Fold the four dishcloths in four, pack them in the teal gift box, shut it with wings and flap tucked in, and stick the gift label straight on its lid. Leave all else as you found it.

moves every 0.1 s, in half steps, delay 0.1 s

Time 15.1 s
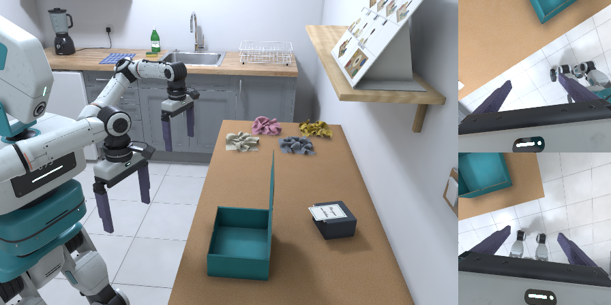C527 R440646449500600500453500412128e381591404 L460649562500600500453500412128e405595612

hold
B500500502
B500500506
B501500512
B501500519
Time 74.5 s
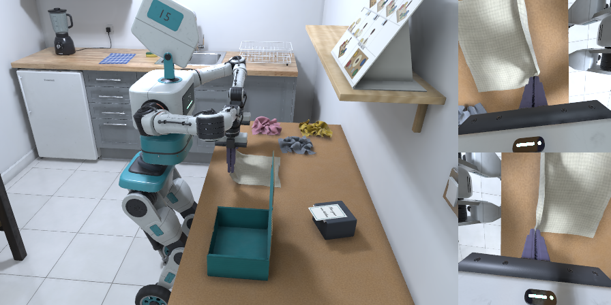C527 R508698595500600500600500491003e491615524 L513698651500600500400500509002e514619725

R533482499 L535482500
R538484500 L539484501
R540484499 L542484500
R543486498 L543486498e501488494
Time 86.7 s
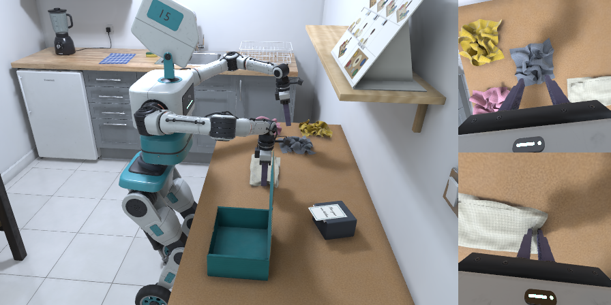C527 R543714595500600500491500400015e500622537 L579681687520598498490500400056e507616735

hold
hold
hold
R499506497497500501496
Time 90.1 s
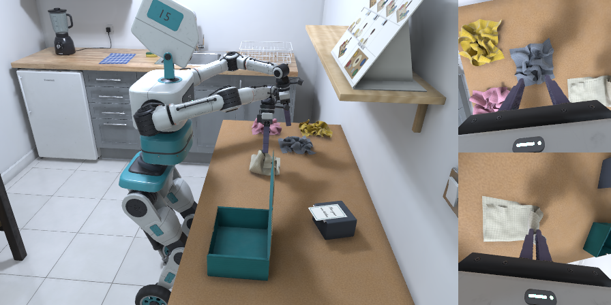C527 R545690623497593462491462408008e504615588 L579681687520598498490500400056e507616735

hold
hold
hold
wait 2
R498504485502500501500e502490482
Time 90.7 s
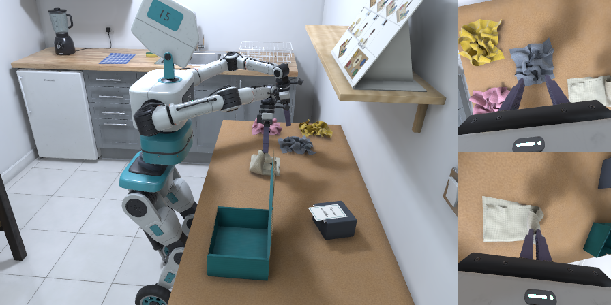C527 R545690623497593463491463408008e504615588 L579681687520598498490500400056e507616735

R497510470504500500500
R497516458506500499500
R495520450507500500500
R496520446507500500500
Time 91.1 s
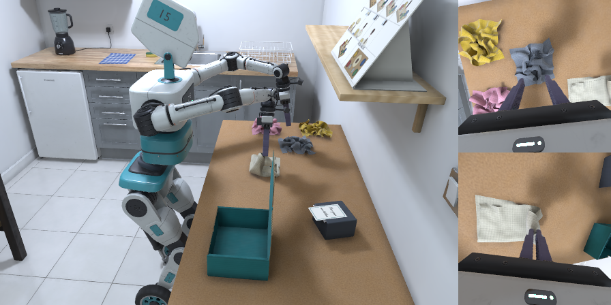C527 R545692617497594465491465407008e505613580 L579681687520598498490500400056e507616735

R494520445507500500500
R495520447507500500500e498494438
R494518449507500500500e494494440
R495518450507500500500e493500439
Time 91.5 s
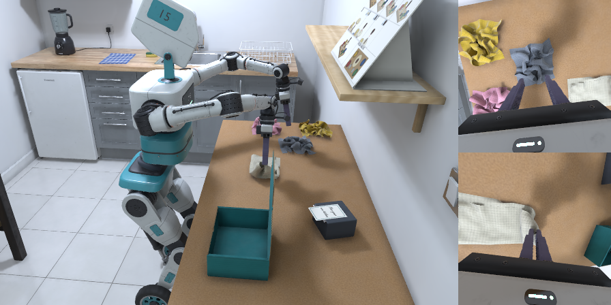C527 R544697605498595470491470405008e506612565 L579681687520598498490500400056e507616735

R495520447507502500500e491504438
R495520447507502500500e489504442
R495520447507500500500e487504445
R495514450506500501500
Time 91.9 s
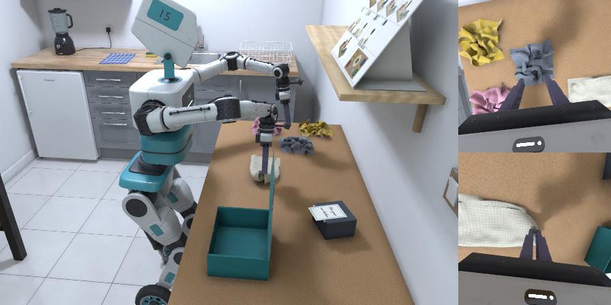C527 R543701594498597476490476403008e504612551 L579681687520598498490500400056e507616735

R495510450504500500500
R496506449503500499500
R495504447503500499500
R496502446
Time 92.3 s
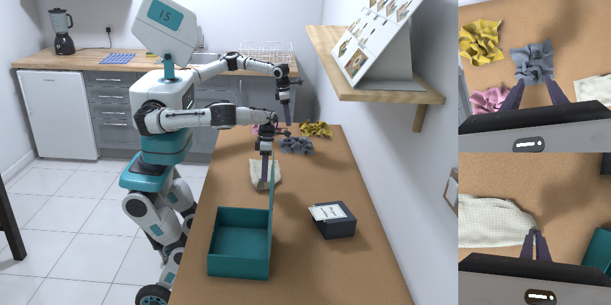C527 R542704583498598480491480403008e500613540 L579681687520598498490500400056e506616735

R494502445502500501500e477496458
R494502445e474494458
R495502447502500501500e475498461
R496502453
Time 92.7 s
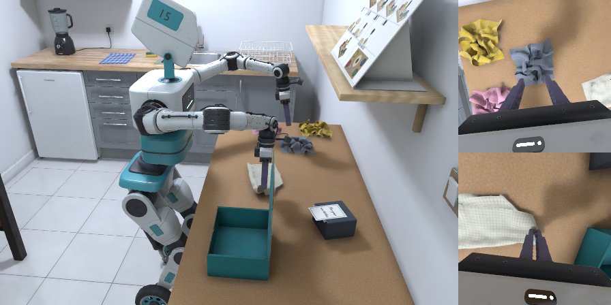C527 R541704571498598482491482402008e495613530 L579681687520598498490500400056e507616735

R497500458
R497500467500502500500
R497500477
R499502490500500500500
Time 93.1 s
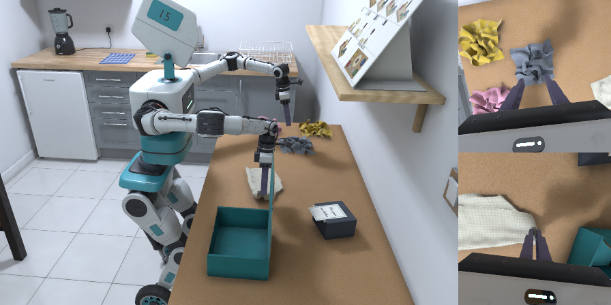C527 R540704562498598483491482402008e491613524 L579681687520598498490500400056e506616735

R499500497
hold
R500500500
hold
R500498500
R500490507
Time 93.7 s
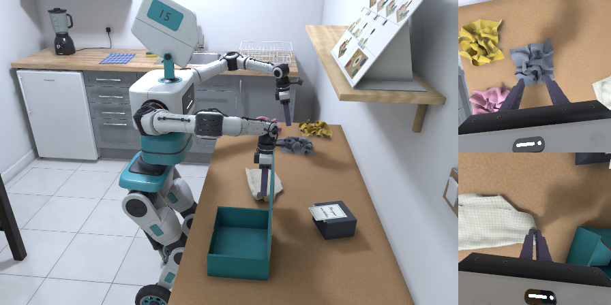C527 R540704560498598483491482402008e490613523 L579681687520598498490500400056e507616735

R501482514
R501474522500498500500
R501468524
R501468529500498500500
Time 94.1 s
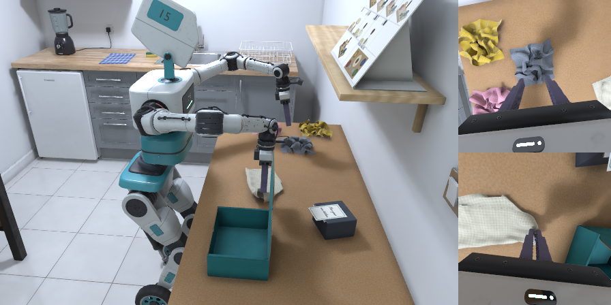C527 R540701563498598483491482402008e490612524 L579681687520598498490500400056e507616735

R502472532e507480519
R502472534500498500500
R501474536
R500478538497500501500
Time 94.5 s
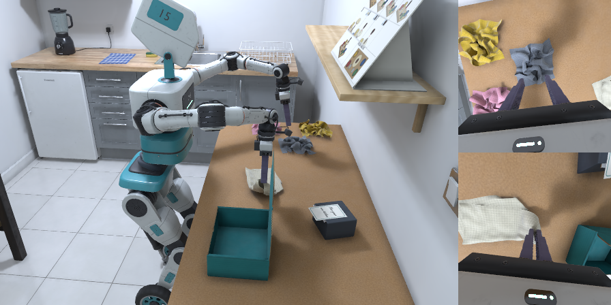C527 R540694570498598482493482402008e492608528 L579681687520598498490500400056e507616735

R500478542496500500500
R501482545493498500500
R501488548493498500500
R501496552493496500500
